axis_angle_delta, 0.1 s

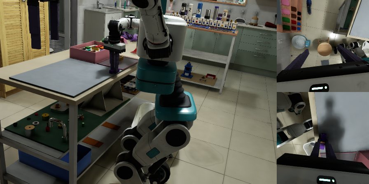R 286 -216 34, -5 -9 -99, 86 -51 0, 21. L 406 472 324, 0 0 -100, 0 -100 0, 128. Base. Camera 76 1239 508, 3 -92 -38, -99 -8 10

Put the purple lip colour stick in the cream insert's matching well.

right position: 0.0 0.0 1.7; gripper: 1.7
base: 0.0 0.0 0.0
